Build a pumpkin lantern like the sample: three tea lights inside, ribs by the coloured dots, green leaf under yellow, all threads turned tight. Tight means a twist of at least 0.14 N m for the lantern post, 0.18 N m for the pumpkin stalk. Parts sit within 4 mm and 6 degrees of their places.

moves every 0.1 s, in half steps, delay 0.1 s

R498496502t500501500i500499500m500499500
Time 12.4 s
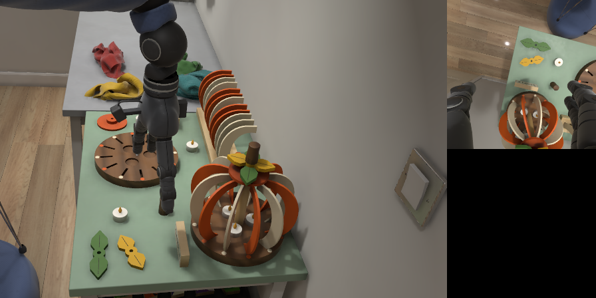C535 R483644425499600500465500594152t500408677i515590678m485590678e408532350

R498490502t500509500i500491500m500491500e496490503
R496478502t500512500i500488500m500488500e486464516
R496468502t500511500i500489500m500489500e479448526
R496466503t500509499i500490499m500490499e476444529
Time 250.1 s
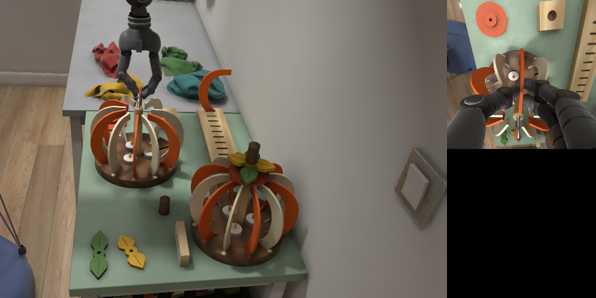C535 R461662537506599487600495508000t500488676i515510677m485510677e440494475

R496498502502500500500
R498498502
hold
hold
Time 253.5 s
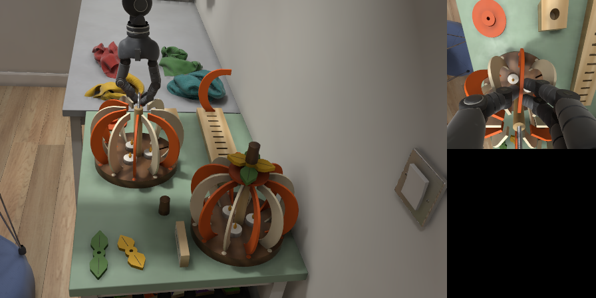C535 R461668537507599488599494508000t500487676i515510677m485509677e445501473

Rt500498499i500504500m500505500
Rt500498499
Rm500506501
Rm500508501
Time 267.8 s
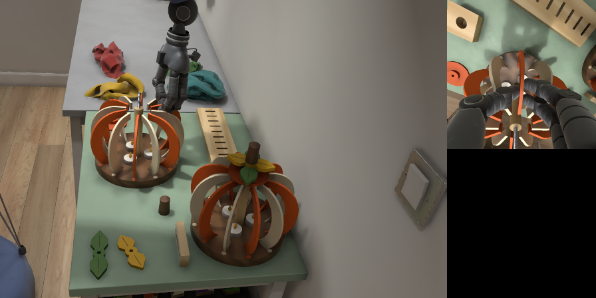C535 R479668530490598486558494419002t500487676i515512678m485511678e458523454

hold
Rt500498499m500504500
Rt500500499m500504500
hold
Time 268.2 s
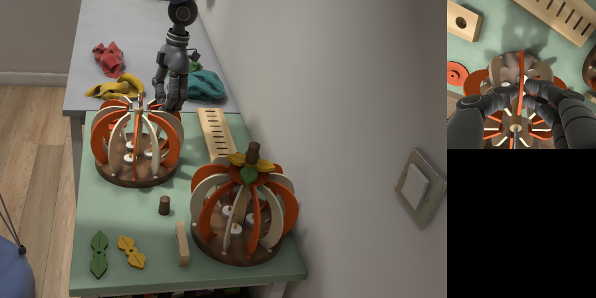C535 R479668530490598485558494419009t500483676i515515678m485513677e458523454

R496494500m500504501
R492482499
R488464497
R485446494
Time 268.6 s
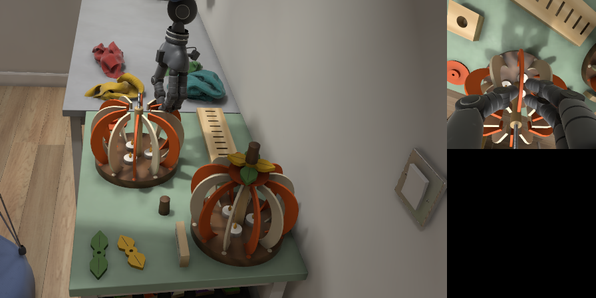C535 R478667529490598485558494419010t500484675i515516678m485515678e458522453

R481434492504500497500t500499501
R483440492509500493500i500501500
R487458492515502490500
R492478497518502488500t500499500
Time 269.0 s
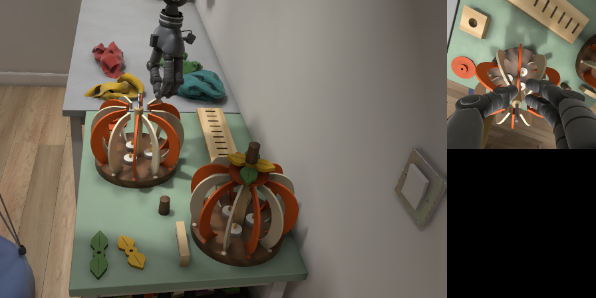C535 R475655528493599489558495419011t500483676i515516678m485517678e454515445

R496492498515500490500t500499500
R496498502509500493500
hold
hold
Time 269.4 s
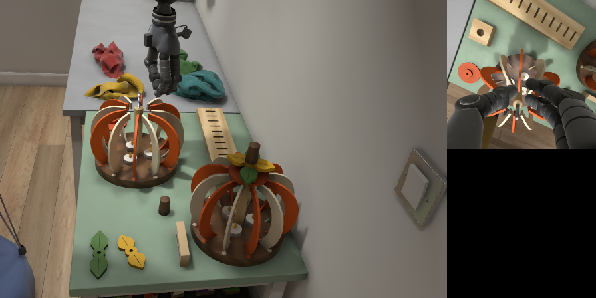C535 R475652527500600499558500418012t500482676i515516678m485517678e452515434

R498496502
hold
hold
hold
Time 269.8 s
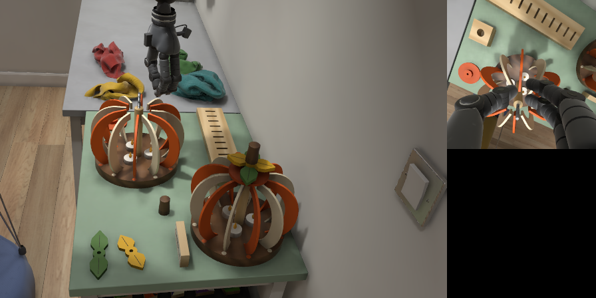C535 R475652527500600499557499418013t500482676i515516678m485517678e452515433

hold
Rt500499501i500501501
Rt500487505i500513504m500512504
Rt500464508i500533506m500533506
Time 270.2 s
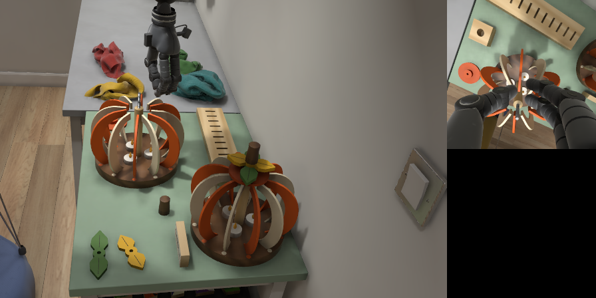C535 R475652527500600499557500418014t500481677i515517678m485517678e452515433

R498498502t500442503i500557503m500557503
Rt500441496i500555498m500553499
Rt500461494i500540495m500540495
Rt500480494i500524494m500525494
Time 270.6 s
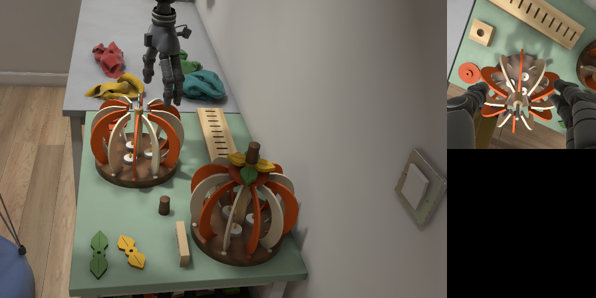C535 R475652527500600499557500418115t500429683i515566684m485566684e452515433

Rt500490497
Rt500494498
Rt500497499
Rt500506500i500495500m500496500
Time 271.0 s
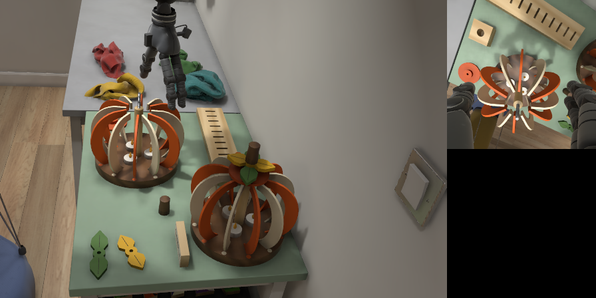C535 R475652527500600499557500418152t500406677i515590678m485590678e452515433

R496496503t500514500i500488500m500488500
R491496507500498500500t500512500
R484494514500496500500t500510499i500489499m500490499
R480494520500494500500t500508499i500489499m500490499e500494516
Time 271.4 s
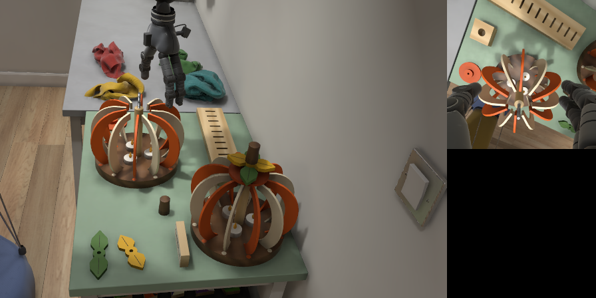C535 R474652528500600500558500419137t500419677i515578678m485579679e452514434

R475494527500494500500i500489500m500489500
R468496532500492500500t500506500i500488500m500488500
R461496538500490500500t500507500i500487500m500488500
R457496541500490500500t500508500i500488500m500488500
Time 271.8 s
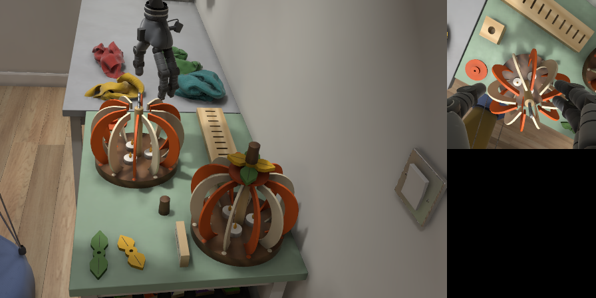C535 R469651533500600500562500421118t500427676i515567678m485568678e452513438

R454498547500488500500t500508500i500488500m500488500
R452498551500488500500t500508500i500488500m500488500
R448498550500488500500t500509500i500488495m500488498e503498545
R448498550502486500500t500509500i500488490m500488492e499494544
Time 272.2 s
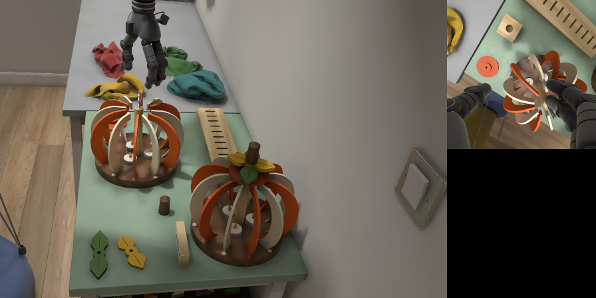C535 R460651542500600499568499427095t500436676i515552678m485554678e453512447

R448498550502486500500t500510500i500487483m500488487e498496546
R450500550500488500500t500510500i500490486m500488484e502504549
R452502549500488500500t500511496i500496493m500496493e502506549
R452504549500488500500t500512489i500498497m500496494
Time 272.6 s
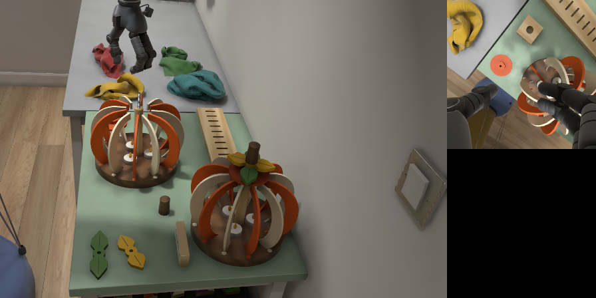C535 R449652554500600500576499434064t500449676i515534661m485535663e452511458

R452508547500488500500t500512485
R457516543500490500500t500512490i500498499m500498498
R461524538502490500500t500511499i500494498m500494497
R468532532502492500500t500500499i500500501m500501500
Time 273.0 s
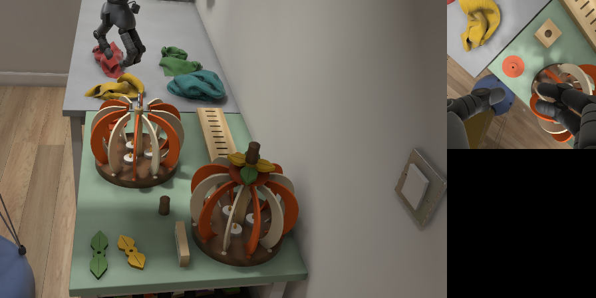C535 R439654564501600500581499441046t500464662i515533660m485533660e452512470

R475540525500494502500t500499495i500502500m500501500
R482548518500496500500t500500497i500499500m500498500
R488554513t500499498i500502500m500501500
R491560507502498500500t500500499e515542522
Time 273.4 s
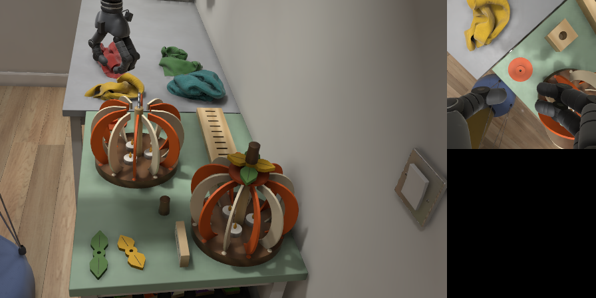C535 R435664568500600500583500444043t500466660i515532660m485532660e454518478

R496564503
R498568504
R498566502
R498566500
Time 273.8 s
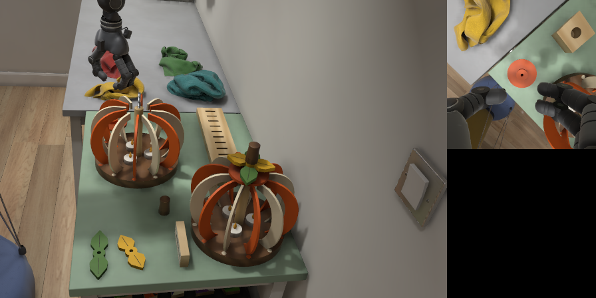C535 R434678569500600500584500445045t500465659i515533660m485533660e457527483

R498564502
R498558502
R498552502
R498544502
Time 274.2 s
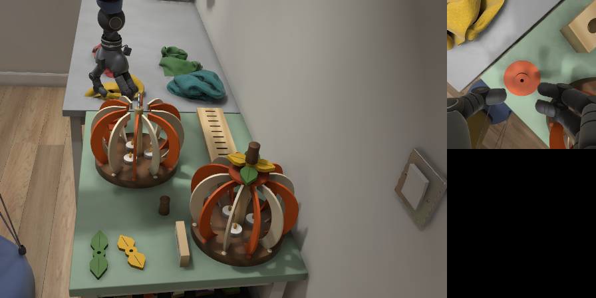C535 R434691569500600500584500445045t500465659i515533660m485533660e460538486

R498536502e505528511
R498528502e503520508
R498518502
R498510502
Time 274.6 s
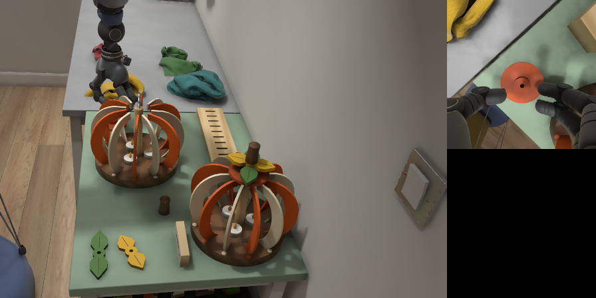C535 R434699569500600500584500445045t500465659i515533660m485533660e461544489

R498504500
hold
hold
R498498502
R498504502
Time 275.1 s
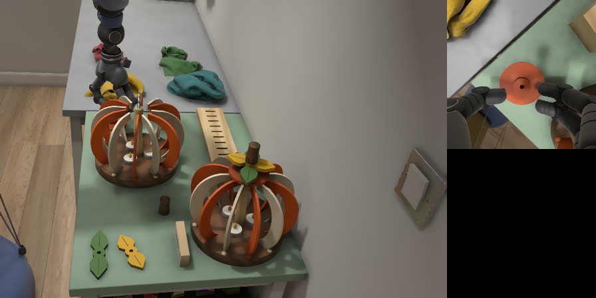C535 R434701569500600500584500445045t500465659i515533660m485533660e462545489

R498512502
R498524500
R498534500
R498536500
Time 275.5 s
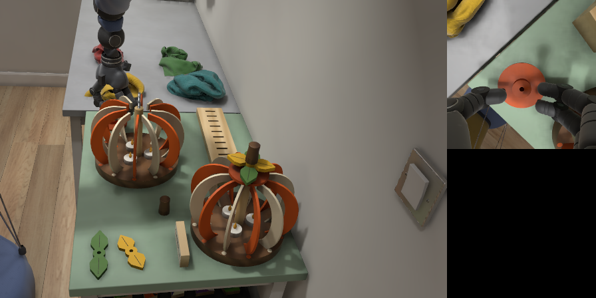C535 R434705569500600500584500445045t500465659i515533660m485533660e462548490

R498530502
R498518502
R498510500
hold
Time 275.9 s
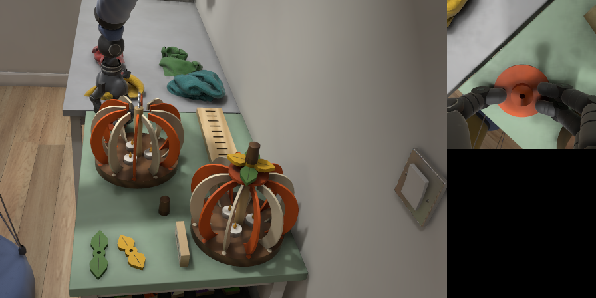C535 R434711569500600500584500445045t500465659i515533660m485533660e463553491

Rm500501501
hold
Rt500499500
Rt500506500i500497501m500497501
Ri500496501m500496501
Rt500506500i500496501m500496501
Rt500504500i500495500m500495500
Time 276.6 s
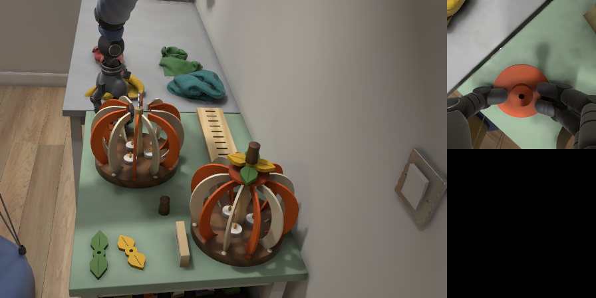C535 R434711568500600500584500445040t500469659i515531660m485531660e463553491

Rt500498500i500495500m500495500
Ri500495500m500495500
Ri500495500m500496500
Ri500495500m500496500
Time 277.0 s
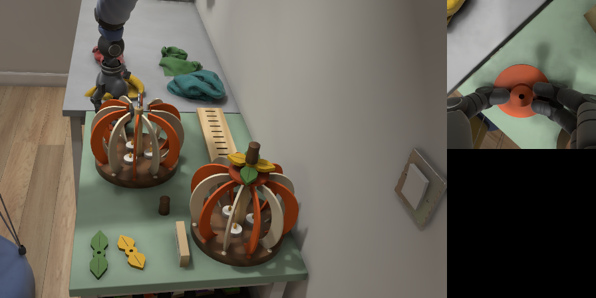C535 R434711569500600500584500445033t500471658i515527660m485526660e463553491

Ri500495500m500496500
Ri500496500m500496500
Ri500496500m500496500
Ri500495500m500496500
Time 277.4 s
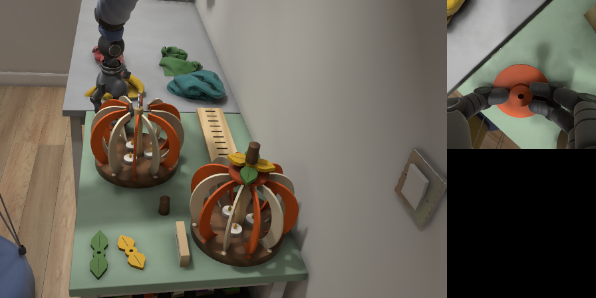C535 R434711568500600500584500445030t500469658i515521660m485522659e463554491

Rm500501500
Rt500505500i500501500m500501500
Rt500507498i500500499m500499499
Rt500508498i500498498m500497499
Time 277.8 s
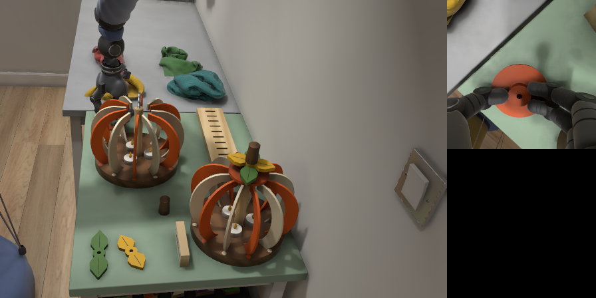C535 R434711569500600501584500445028t500469659i515518660m485520660e463554491

Ri500496498m500496499
R498498502t500506498i500495498m500495498
hold
Rt500505499m500496499
Rt500504499i500496499
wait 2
R498498502
hold
R498496502
R498492500
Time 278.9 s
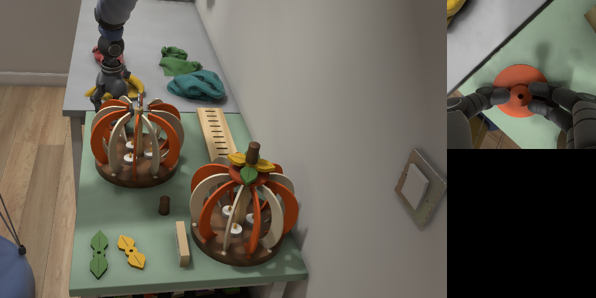C535 R434711569500600500584500445026t500471659i515520660m485520660e463553491

R498482500
R498470500
R500450500498502500500
R502428500498504500500e492446485
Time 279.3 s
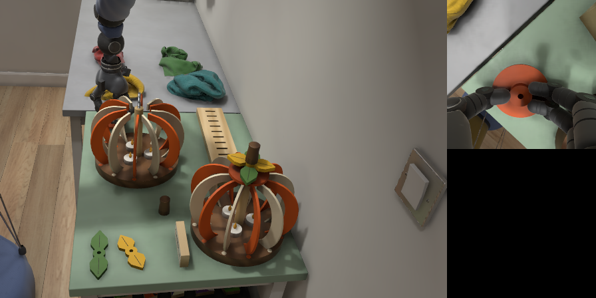C535 R434708568500600501584500445026t500471659i515520660m485520660e463551490

R504406500500508500500e489432475
R506394497500510500500e486426464
R511388493500516500500i500495498e485426458
R517386490498526500500t500505498
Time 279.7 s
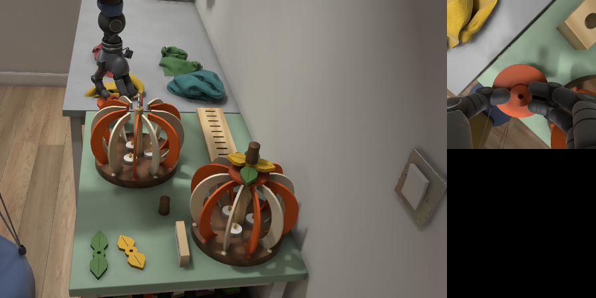C535 R436689568500600500581500441026t500471659i515520660m485520660e460537485

R532396484498542502500t500506498m500495498
R545412475500558502500
R559430465500576500500
R564444457500590500500e501490426
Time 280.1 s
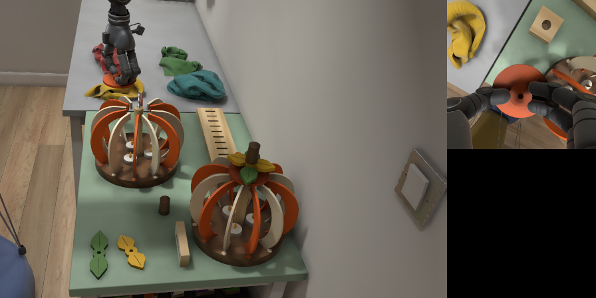C535 R441670565500600500565500424026t500472659i515519660m485520660e458524472

R553456446500596502500e501496422
R536460434500602500500
R511464423498602500500
R494468417498600500500
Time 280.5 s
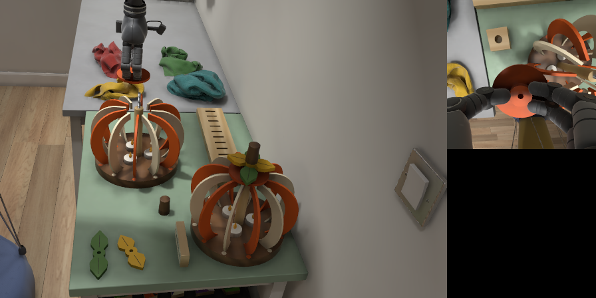C535 R454657552500600501494501400026t500472659i515520660m485520660e458523454

R487472424498590500500e494504415
R486478436500574500500e490500430
R487486456498552500500
R491492473498532502500
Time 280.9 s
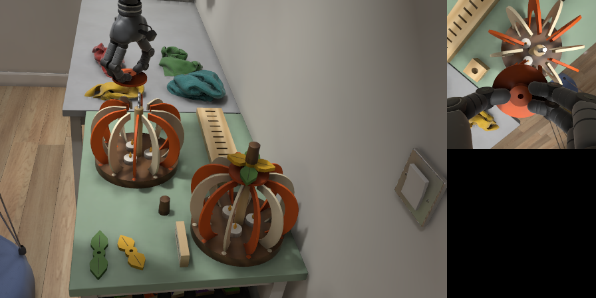C535 R452652536501600501434501425026t500472659i515520660m485520660e456523436

R495496489498514502500
Rt500505498m500496498
Rt500504499m500496499
hold
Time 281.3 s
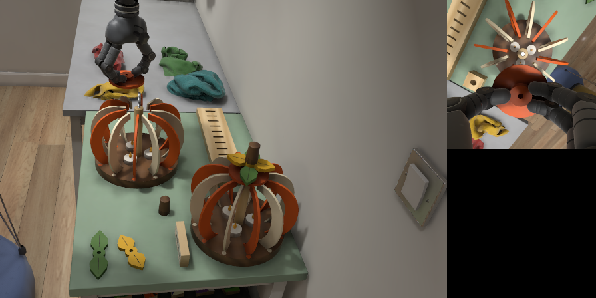C535 R451651532500600500424500436026t500472659i515520660m485520660e456523432

R500498500
R507498491
R517498480
R528498465498500498500
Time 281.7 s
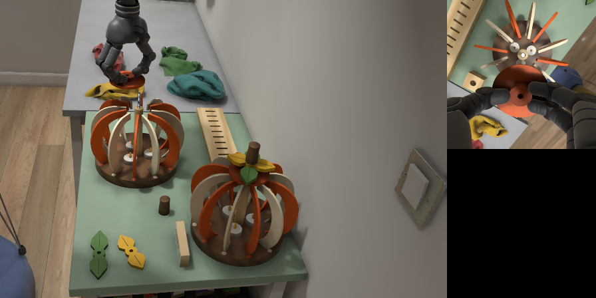C535 R452651531500600500424500435026t500471659i515519660m485520660e456523431

R538498454
R535500458496500498500e492500467
R528500467e493498477
R514500486498500498500
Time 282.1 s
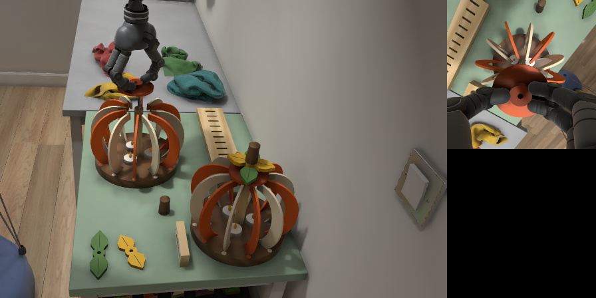C535 R459652522501600498424500435026t500471659i515519660m485520660e454524424

R502502496
R498506502
R498508502
R498508502
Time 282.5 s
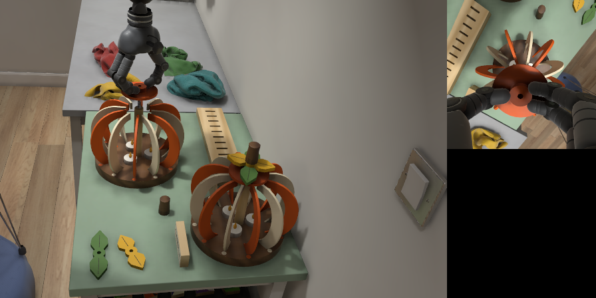C535 R462652520501600498424500435026t500471659i515519660m485520660e454524422

R498506502
hold
R496498502
hold
